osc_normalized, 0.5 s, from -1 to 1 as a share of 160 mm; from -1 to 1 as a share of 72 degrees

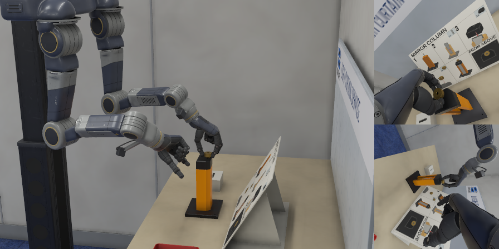R 450 -191 262, 64 0 -77, 0 100 0, 60, tips 15 -4 125, 15 98 125, 6 43 74, -10 41 66, -22 39 60. L 485 69 223, 0 1 -100, -99 -11 0, 22, tips 15 -28 124, 24 -65 126, 6 -65 125, -10 -41 57, -22 -41 52. Base. Camera 773 -1722 871, -19 94 -29, 98 19 -1

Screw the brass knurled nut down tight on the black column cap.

[0.001, 0.002, 0.000, 0.000, 0.000, 0.000, -0.25, 0.000, 0.000, 0.000, 0.000, 0.000, 0.000, 0.000, 0.000, 0.000, 0.000, 0.000, 0.000, 0.000, 0.000, 0.000, 0.000, -0.003, 0.000, -0.002, 0.003, -0.691, 0.85, 0.000, 0.000, 0.000, 0.000, 0.000, 0.000, 0.000, 0.000, 0.000, 0.000, 0.000, 0.000, 0.000, 0.000, 0.000, 0.000, 0.000, 0.000]
